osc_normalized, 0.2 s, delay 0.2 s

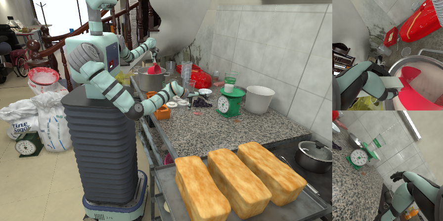R 563 34 226, 45 5 -89, 82 37 44, 81, tips 13 -23 96, 18 101 97, 3 101 98. L 187 834 295, -15 3 -99, -27 -96 1, 27, tips 13 -19 105, 17 -57 106, 4 -58 106. Base. Camera 431 -1016 731, -5 88 -47, 100 7 3

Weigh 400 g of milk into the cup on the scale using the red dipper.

[0.000, 0.000, 0.000, 0.000, 0.000, 0.000, -1.00, 0.000, 0.000, 0.000, 0.000, 0.000, 0.000, 0.000, 0.000, 0.000, -0.025, 0.008, 0.095, -0.008, -0.030, 0.000, 0.71, 0.000, 0.000, 0.000, 0.000, 0.000, 0.000, 0.000, 0.000, 0.000, 0.000, 0.000, 0.000]
